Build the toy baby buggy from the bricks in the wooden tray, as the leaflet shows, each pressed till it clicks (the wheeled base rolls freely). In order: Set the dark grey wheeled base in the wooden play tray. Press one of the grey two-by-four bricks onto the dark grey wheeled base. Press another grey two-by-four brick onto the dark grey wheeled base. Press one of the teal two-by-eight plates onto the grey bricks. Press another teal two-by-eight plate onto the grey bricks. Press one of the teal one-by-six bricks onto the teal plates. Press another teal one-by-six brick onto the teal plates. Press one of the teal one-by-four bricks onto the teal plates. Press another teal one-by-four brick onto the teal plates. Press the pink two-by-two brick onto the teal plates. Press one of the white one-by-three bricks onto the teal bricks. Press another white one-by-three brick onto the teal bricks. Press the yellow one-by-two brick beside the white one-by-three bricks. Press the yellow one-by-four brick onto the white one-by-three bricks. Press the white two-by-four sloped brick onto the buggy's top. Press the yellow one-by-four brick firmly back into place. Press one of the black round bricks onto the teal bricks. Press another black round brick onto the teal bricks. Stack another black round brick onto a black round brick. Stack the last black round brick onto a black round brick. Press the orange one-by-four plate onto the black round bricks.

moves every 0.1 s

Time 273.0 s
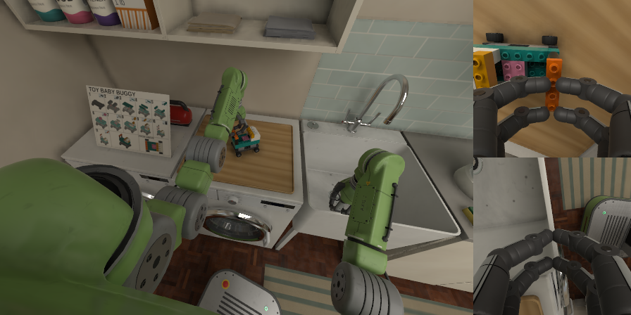C551 R593650315500600500469500405000t518495646i518508646m482507646r482494646e565610248 L496635400499600501406500466004t518510630i518491631m482490631r482510631e479591327

L501504501
L501502501t500495498i500509495m500509495r500490494
Lt500498499i500503498m500503498r500496498
Ri500497499 Lt500501500i500499500m500499500r500501500
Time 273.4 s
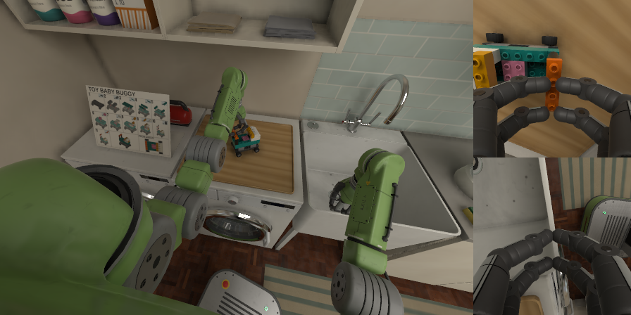C551 R593650315500600500469500405000t518495646i518508646m482507646r482494646e565610248 L496635399499600500406499465004t518510631i518491631m482490631r482510631e479591327

Lt500502500
Lt500503500i500498500m500498500r500503500
Lt500503500i500497500m500497500r500503500
Lt500505500i500493500m500494500r500507500
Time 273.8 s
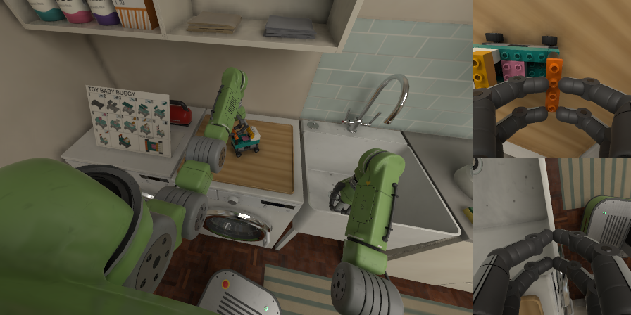C551 R593650315500600500469500405000t518495646i518508646m482507646r482494646e565610248 L496636399499600500406499465010t518514631i518488631m482488630r482513631e479591327

hold
Lm500496500r500504500
hold
L501499500
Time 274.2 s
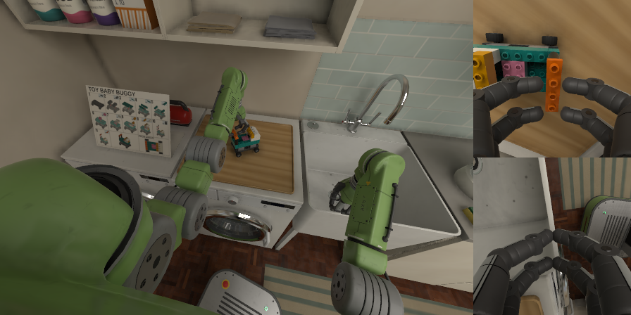C551 R593650315500600500469500405000t518495646i518508646m482507646r482494646e564610248 L496635399499600500406499465018t518517631i518483631m482483631r482517631e479591327

L500491500
L497483499t500502500i500498500m500498500r500502500
L484479495t500508500i500492500m500492500r500507500
L470482490t500513500i500487500m500487500r500513500
